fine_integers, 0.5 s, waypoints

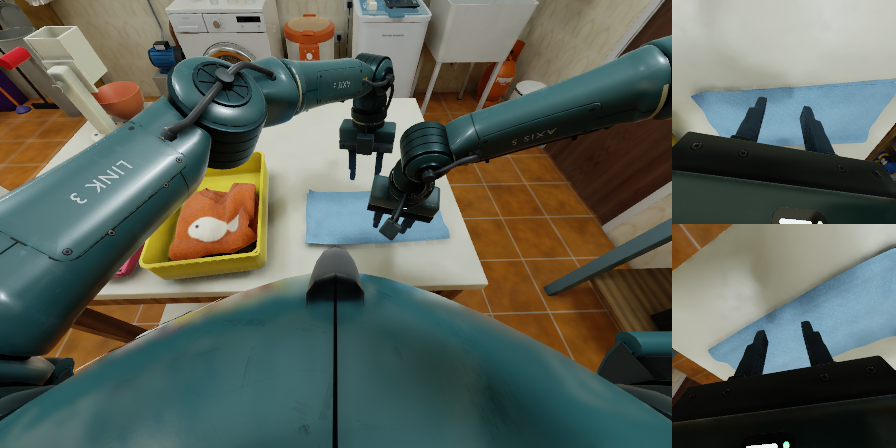R 397 -112 934, 14 3 -99, 22 97 6, 45. L 534 -69 939, -17 -3 -98, -21 -97 6, 45. Base. Head 0 55. Camera 101 0 1356, 57 0 -82, 0 -100 0
39656,-11176,93402,3397,29820,679,4465,53408,-6857,93921,30673,-3412,-2630,4467,0,0,0,-18,9596

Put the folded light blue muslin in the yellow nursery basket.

39233,-9080,91547,-605,29879,262,4465,52567,-8612,91482,31227,677,-2567,4467,2,-19,-6,-29,9591
